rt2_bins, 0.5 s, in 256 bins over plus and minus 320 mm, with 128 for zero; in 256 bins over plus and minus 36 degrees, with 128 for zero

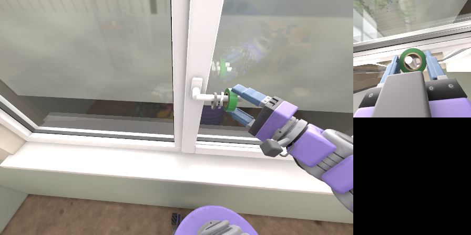R 346 17 633, 70 71 0, 0 0 -100, 59. Base. Head 5 48. Camera 49 147 879, 67 6 -74, 9 -100 0

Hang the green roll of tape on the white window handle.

0 128 128 128 128 128 128 42 128 128 128 128 128
